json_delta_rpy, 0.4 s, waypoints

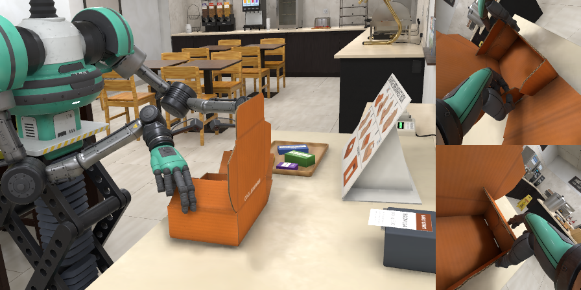R 438 -99 80, 19 -17 -97, 70 -67 26, 88, tips 14 -6 124, 25 97 126, 6 97 125, -10 40 66, -21 39 60. L 506 114 43, 21 -7 -97, -10 99 -9, 0, tips 19 -36 106, 20 -51 107, 7 -45 62, -10 -43 56, -22 -42 51. Base. Camera 943 -921 495, -43 86 -28, 90 43 -5

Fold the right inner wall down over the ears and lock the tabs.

{"right": {"position": {"x": 1.3, "y": 11.7, "z": 0.0}, "rotation": {"roll": -1.6, "pitch": -2.1, "yaw": 1.1}, "grip": 0.76, "thumb": {"thumb_x": 4.0, "thumb_y": 3.7, "thumb_z": 0.9}, "index": {"index_x": 1.6, "index_y": -6.1, "index_z": 1.1}, "middle": {"middle_x": 0.5, "middle_y": -0.2, "middle_z": -0.1}, "ring": {"ring_x": 0.2, "ring_y": -0.2, "ring_z": -0.6}, "little": {"little_x": 0.4, "little_y": 0.0, "little_z": -0.3}}, "left": {"position": {"x": -2.0, "y": -0.6, "z": -9.5}, "rotation": {"roll": 0.1, "pitch": 0.5, "yaw": -0.4}, "thumb": {"thumb_x": 1.3, "thumb_y": -18.3, "thumb_z": -10.0}, "index": {"index_x": 3.8, "index_y": 17.8, "index_z": -14.9}, "ring": {"ring_x": -0.2, "ring_y": 0.6, "ring_z": -0.1}, "little": {"little_x": 0.3, "little_y": 0.0, "little_z": 0.0}}, "base": {"forward": 0.0, "left": -0.1, "turn_left": 0.0}}
